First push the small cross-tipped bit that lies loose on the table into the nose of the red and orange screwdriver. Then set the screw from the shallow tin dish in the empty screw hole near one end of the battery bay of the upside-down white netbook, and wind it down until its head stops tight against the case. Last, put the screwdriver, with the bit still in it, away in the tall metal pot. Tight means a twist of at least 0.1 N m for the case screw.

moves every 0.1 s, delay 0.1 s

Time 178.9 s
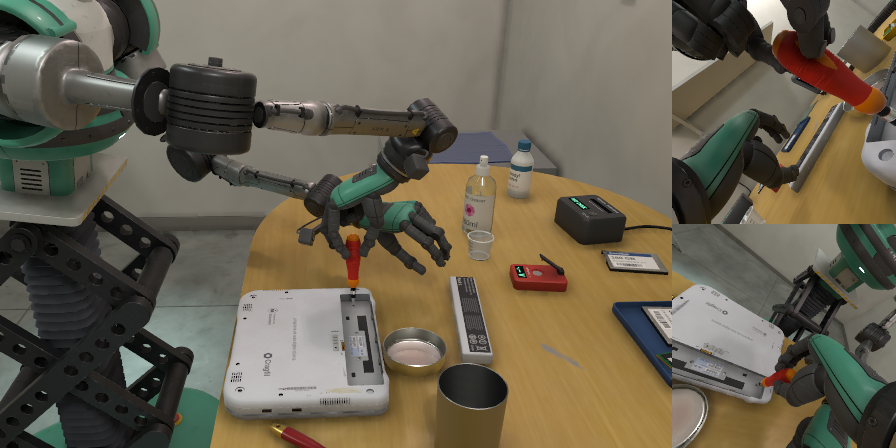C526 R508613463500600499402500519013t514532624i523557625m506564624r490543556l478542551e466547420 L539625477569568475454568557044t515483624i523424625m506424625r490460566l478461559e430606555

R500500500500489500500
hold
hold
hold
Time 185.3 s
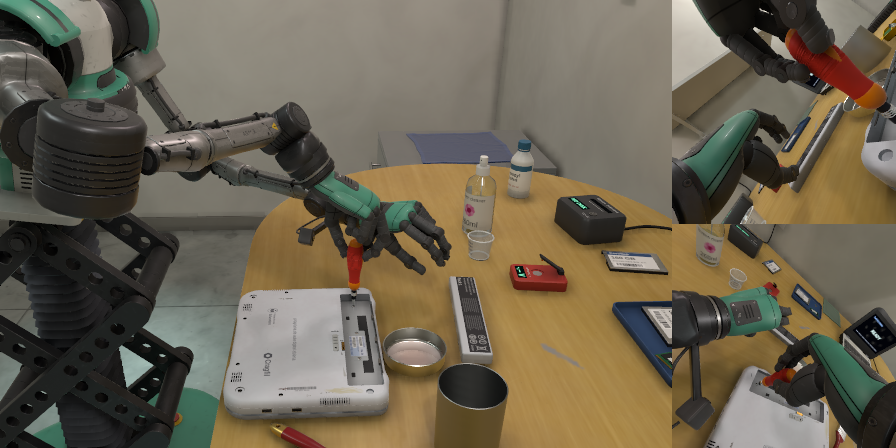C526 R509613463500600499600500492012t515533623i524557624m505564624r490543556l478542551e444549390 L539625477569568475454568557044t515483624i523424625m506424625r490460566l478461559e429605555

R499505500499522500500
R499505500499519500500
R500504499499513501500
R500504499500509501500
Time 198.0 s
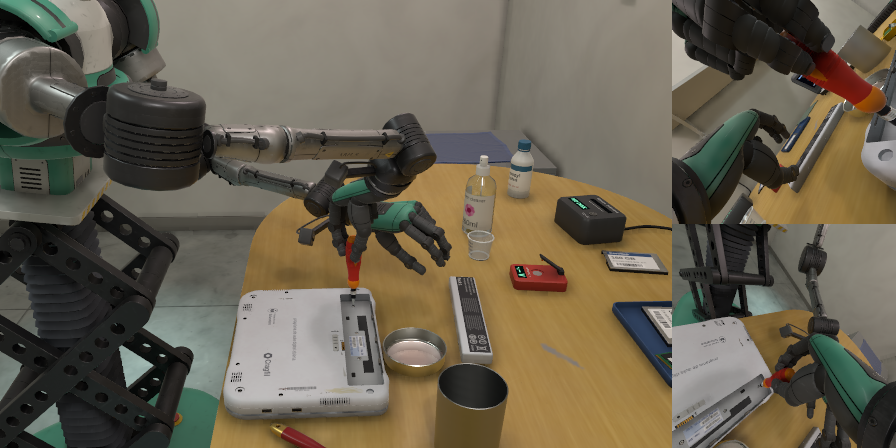C526 R507613463500600499447501585013t518532624i523558625m507563624r490543556l478542551e455548402 L539625476569568475454568557044t515483624i523424625m506424625r490460566l478461559e429605555

R500504499500511500500
R500504499500508500500
R500504499500507500500
R499504498500507501500
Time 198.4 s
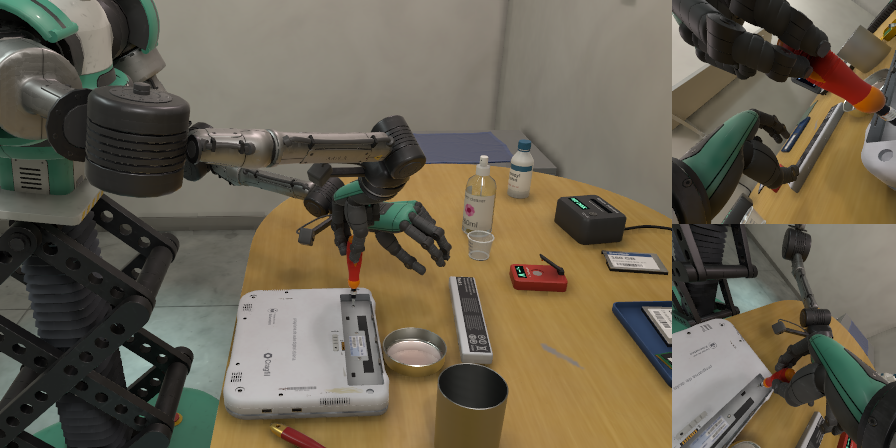C526 R508613463500600499464501593013t517532624i523558625m508563624r490543556l478542551e452548398 L539625476569568475454568557044t515483624i523424625m506424625r490460566l478461559e429605555

R499504498500508501500t500526490m497482491
R500505499500513500500
R500505499499518500500
R499504499499513500500
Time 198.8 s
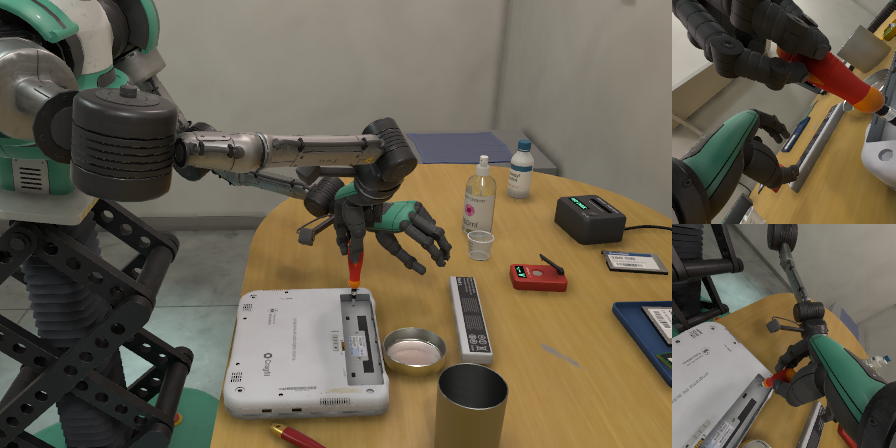C526 R508613463500600500478500598012t515532624i523557625m504563624r490543556l478542551e450548395 L539625476569568475454568557044t515483624i523424625m506424625r490460566l478461559e429605555

Ri500496499m501481491
R500504499500502501500
hold
R500504499500500500500
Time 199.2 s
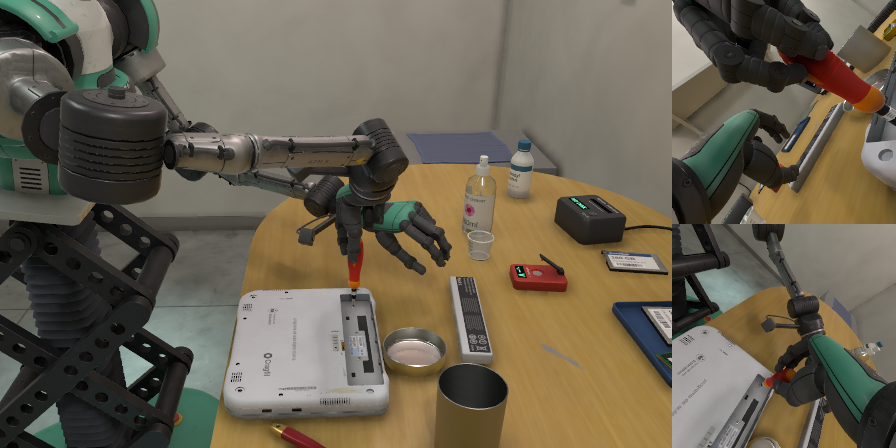C526 R507613463500600499486501599012t515532624i523556625m505563624r490543556l478542551e448547393 L539625476569568475454568557044t515483624i523424625m506424625r490460566l478461559e429605555

hold
hold
hold
R499505499500506501500
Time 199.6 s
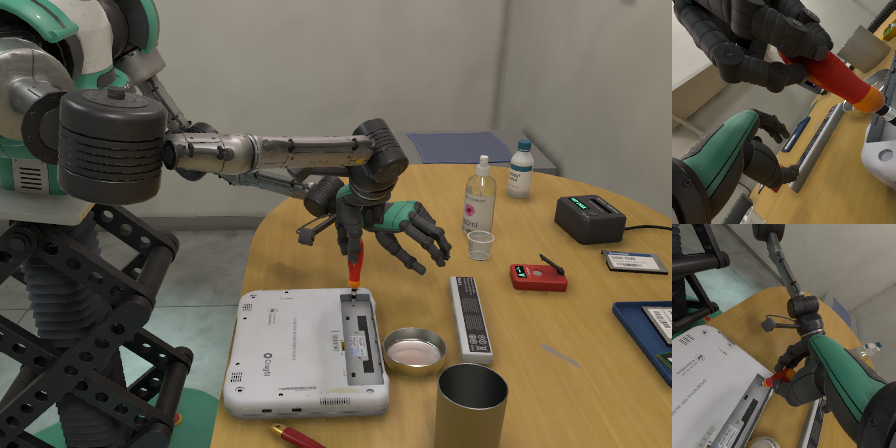C526 R508613463500600500486500599012t516532624i523556625m505563624r490543556l478542551e448547393 L539625476569568475454568557044t515483624i523424625m506424625r490460566l478461559e429605555

R499505499499514500500
R498505499499519500500
R498505499500520500500
R499506499500520501500
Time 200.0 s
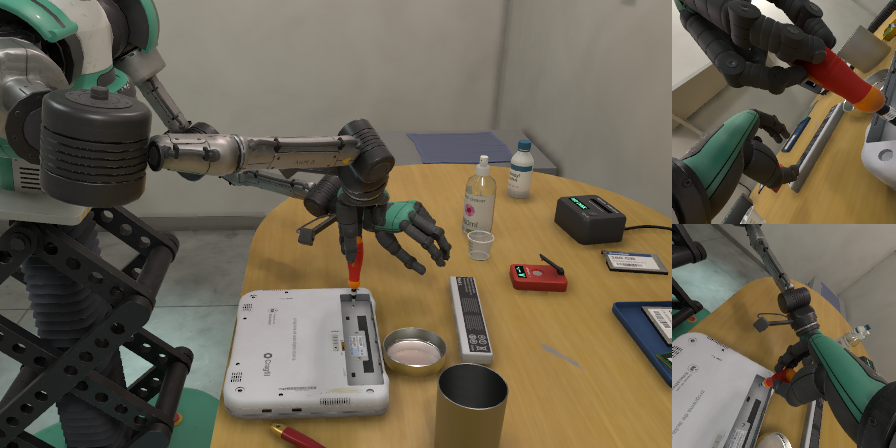C526 R507613463500600499506501600012t516532624i523556625m505563624r490543556l478542551e445547391 L539625476569568475454568557044t515483624i523424625m506424625r490460566l478461559e429605555

R500506499499521501500
R500505498499521501500
R499505498500520500500t500526490
R499506498500520500500
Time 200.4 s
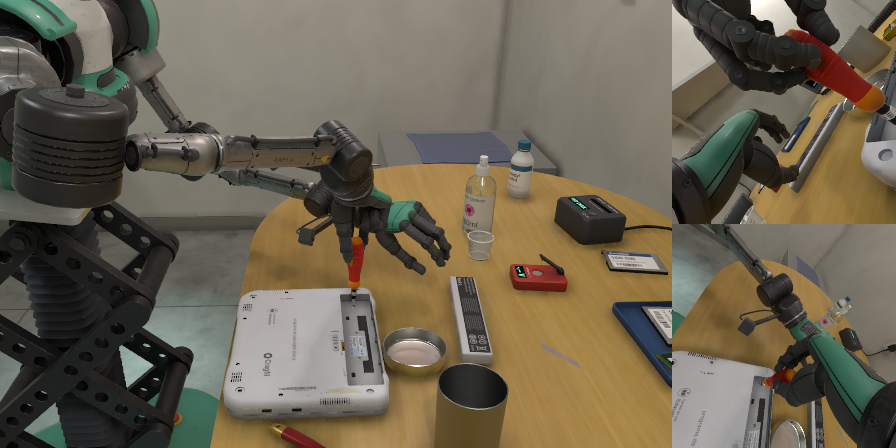C526 R508613463500600499535501594012t516532624i523556625m505563624r490543556l478542551e441546387 L539625477569568475454568557044t515483624i523424625m506424625r490460566l478461559e429605555

R499506499499521501500
R499506499499521501500
R499506499499521500500
R500506499499521500500
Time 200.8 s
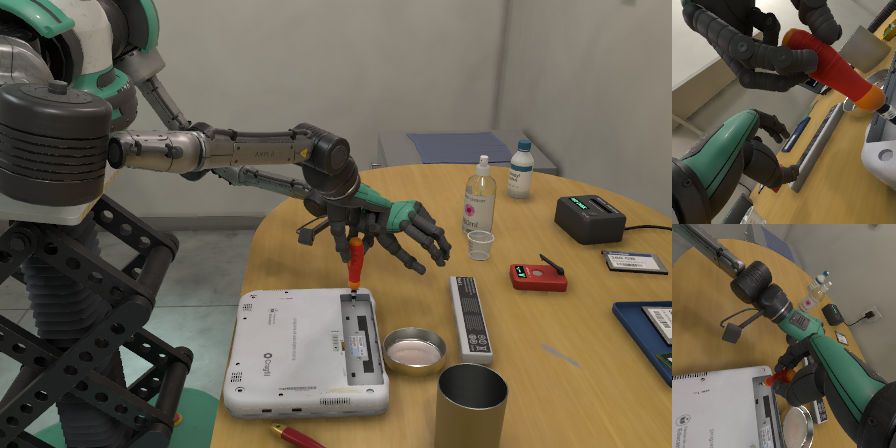C526 R508613463500600500561500579012t514532624i523556624m505563624r490543556l478542551e438544385 L539625477569568475454568557044t515483624i523424625m506424625r490460566l478461559e429605555

R500506499499520501500
R500506499500520501500
R500506499500521501500
R499505499499517501500
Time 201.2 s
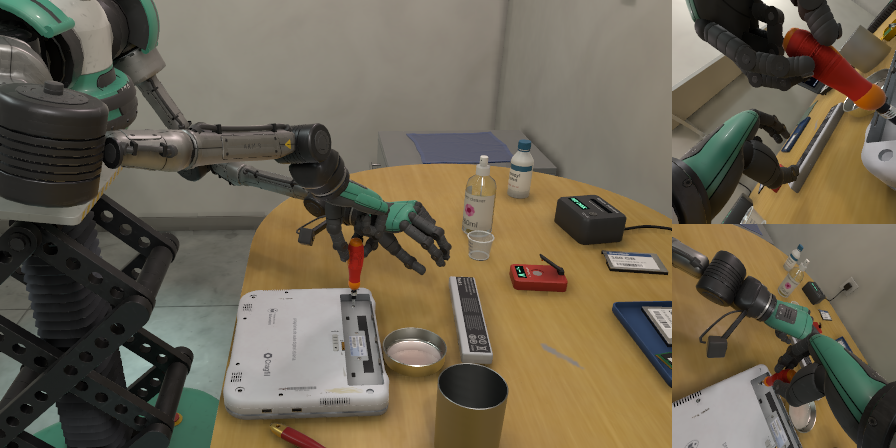C526 R508613463500600500581500559012t514532624i523556624m505563624r490543556l478542551e437544384 L539625476569568475454568557044t515483624i523424625m506424625r490460566l478461559e429605555

R499506499499511500500
R500506499499508500500
R499506498500508501500
R499505499500507501500
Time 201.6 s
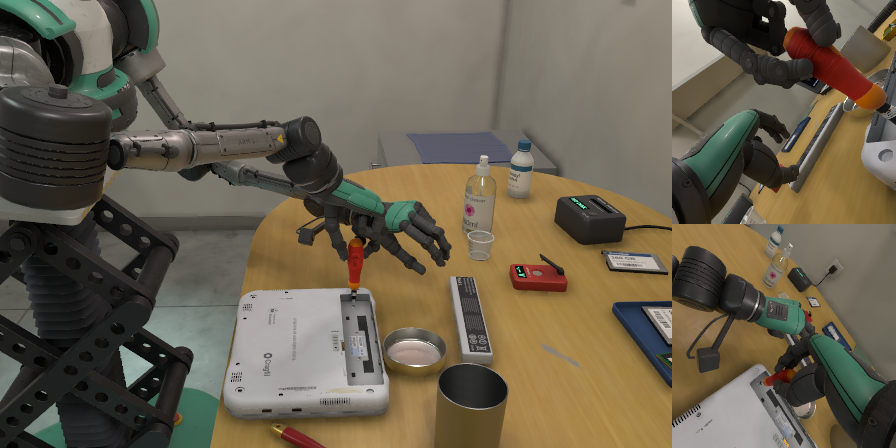C526 R508613463500600499589500545012t514532624i523556624m505563624r490543556l478542551e437545385 L539625476569568475454568557044t515483624i523424625m506424625r490460566l478461559e429605555

R499506499499507501500
R500506499499507501500
R500505499500507501500
R500500500500499500500
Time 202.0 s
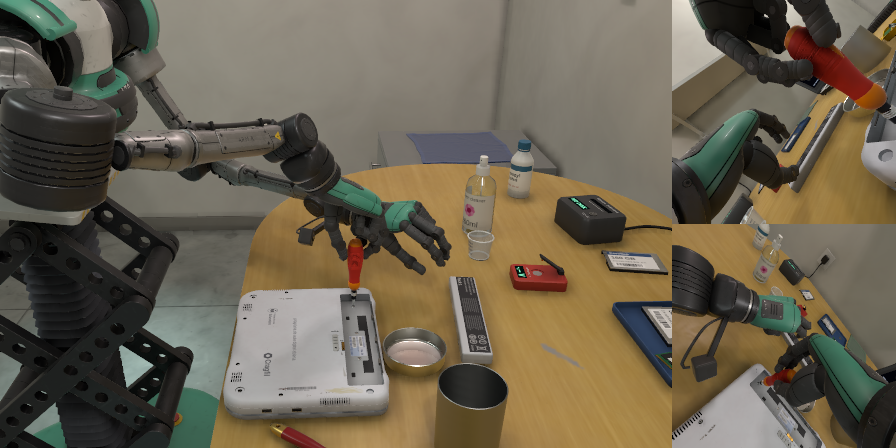C526 R508613463500600499593500536012t514532624i523555624m505563624r490543556l478542551e438545385 L539625477569568475454568557044t515483624i523424625m506424625r490460566l478461559e429605555

hold
hold
hold
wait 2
R500502500
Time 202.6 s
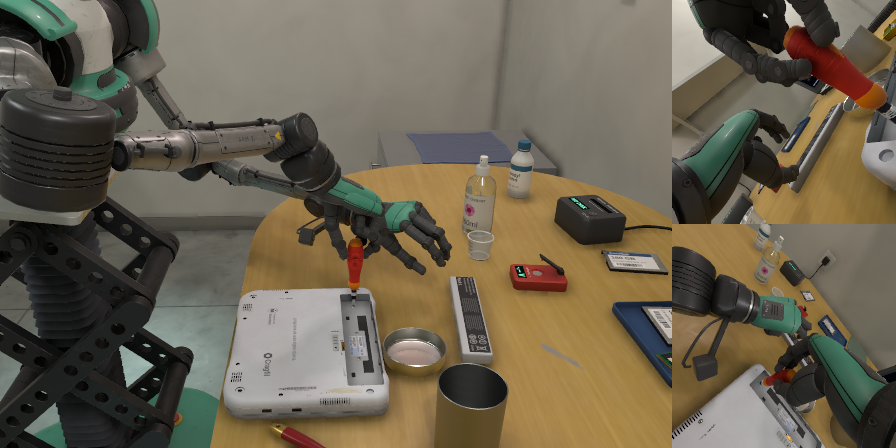C526 R508613463500600499592500538012t514532624i523556624m505563624r490543556l478542551e438545385 L539625476569568475454568557044t515483624i523424625m506424625r490460566l478461559e429605555

R500503500500501500500
R500504500500508500500
R500505500500516500500
R500505500500520500500
R500505500500522501500
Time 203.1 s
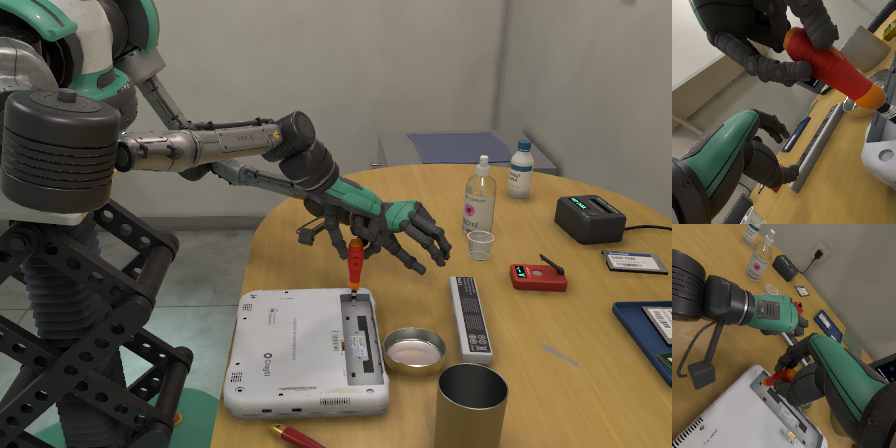C526 R508613463501600500596500528012t514532624i523556624m505563624r490543556l478542551e439546386 L539625476569568475454568557044t515483624i523424625m506424625r490460566l478461559e429605555

R501504499499522501500
R501505499499522500500t504526490m500481492
R500505500500522500500
R500504500500522500500
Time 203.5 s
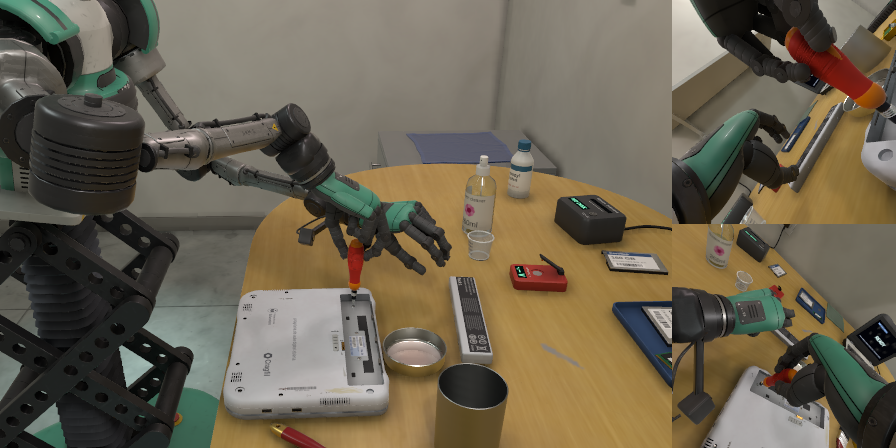C526 R509613463500600499600500497012t511533623i523555624m505565624r490543556l478542551e444548390 L539625476569568475454568557044t515483624i523424625m506424625r490460566l478461559e429605555

R500505499499517501500t507525490m500479491
R501500500500500500500
R500500500
hold
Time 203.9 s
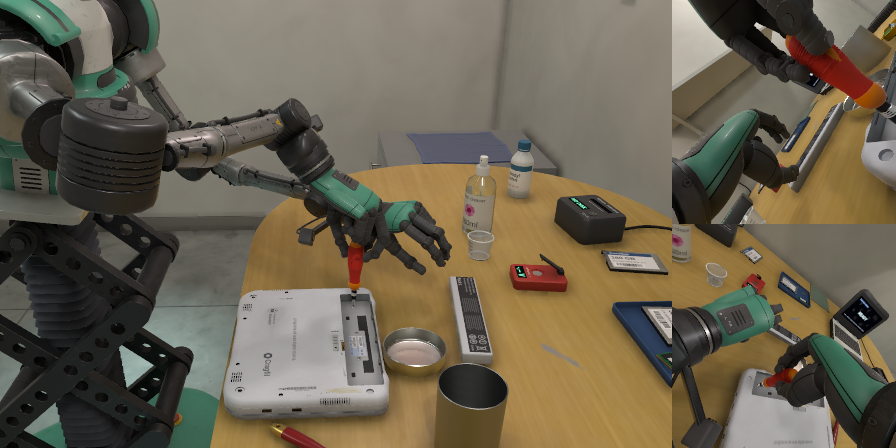C526 R509613463500600499598499480012t511533623i523555624m505565625r490543556l478542551e447550393 L539625477569568475454568557044t515483624i523424625m506424625r490460566l478461559e429605555

Ri499496498m501479490
hold
hold
R500502500t498524490i498495498
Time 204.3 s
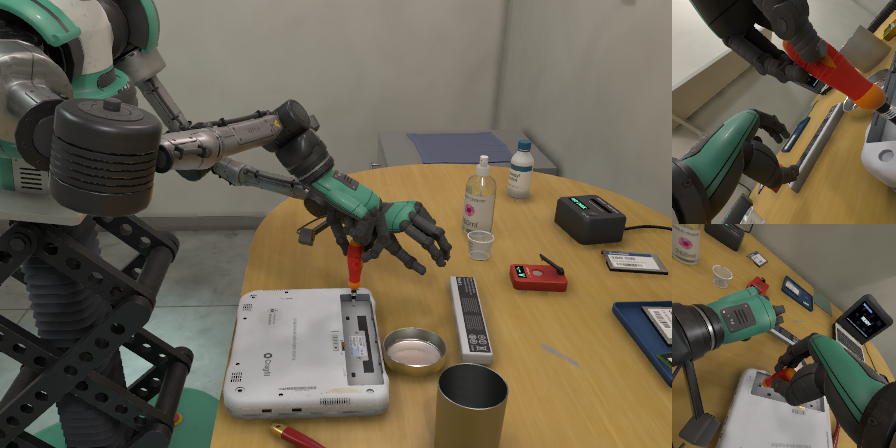C526 R509613463501600500598499482010t518534623i523556624m504563625r490543556l478542551e446550392 L539625476569568475454568557044t515483624i523424625m506424625r490460566l478461559e429605555

R500503500
hold
R499504500
R499504500500505500500t497523491
